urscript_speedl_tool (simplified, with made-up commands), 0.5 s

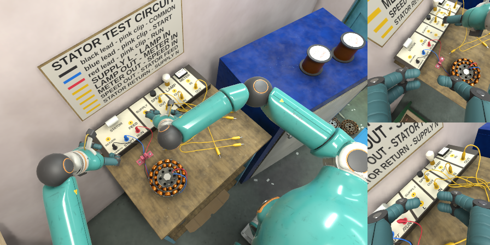R -102 818 473, -17 65 74, 96 26 -1, 29, tips 0 -23 130, 12 22 131, -12 23 131. L -263 726 280, 14 86 50, 94 4 -34, 29, tips 0 24 130, 12 -23 131, -12 -22 131. Base. Camera 942, -3 88 46, 100 3 0

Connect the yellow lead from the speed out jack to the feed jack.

right: speedl(in_tool([-0.080, 0.018, -0.079, -0.49, -0.76, 0.60]), a=5)
right: rq_move(196)
right: set_thumb([0.000, 0.000, 0.000])
right: set_index([0.000, 0.000, 0.000])
right: set_middle([0.000, 0.000, 0.000])
left: speedl(in_tool([0.000, 0.000, 0.000, 0.00, 0.00, 0.00]), a=5)
left: rq_move(195)
left: set_thumb([0.000, 0.000, 0.000])
left: set_index([0.000, 0.000, 0.000])
left: set_middle([0.000, 0.000, 0.000])
set_base([0.000, 0.000, 0.000])
